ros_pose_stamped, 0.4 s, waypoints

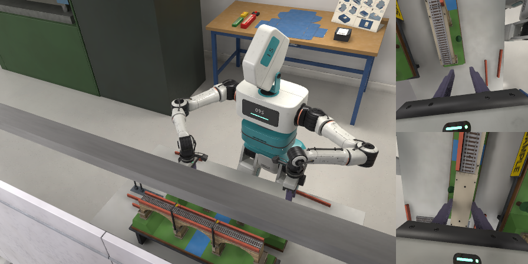R 549 -134 159, 0 0 -100, 99 16 0, 56. L 420 320 223, 0 0 -100, -99 -17 0, 48. Base. Camera 1363 680 1444, -57 -51 -64, -62 78 -8
right_pose: {position: {x: 0.5494, y: -0.1337, z: 0.1594}, orientation: {x: 0.647, y: 0.763, z: -0.002, w: 0.001}}
right_gripper: {position: 0.0557}
left_pose: {position: {x: 0.4200, y: 0.3197, z: 0.2229}, orientation: {x: 0.763, y: -0.646, z: 0.001, w: 0.002}}
left_gripper: {position: 0.0478}
base: {forward: 0.0000, left: 0.0000, turn_left: 0.000}

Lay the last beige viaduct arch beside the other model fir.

right_pose: {position: {x: 0.5496, y: -0.1338, z: 0.1573}, orientation: {x: 0.647, y: 0.763, z: -0.002, w: 0.002}}
right_gripper: {position: 0.0677}
left_pose: {position: {x: 0.4200, y: 0.3199, z: 0.2232}, orientation: {x: 0.763, y: -0.646, z: 0.001, w: 0.002}}
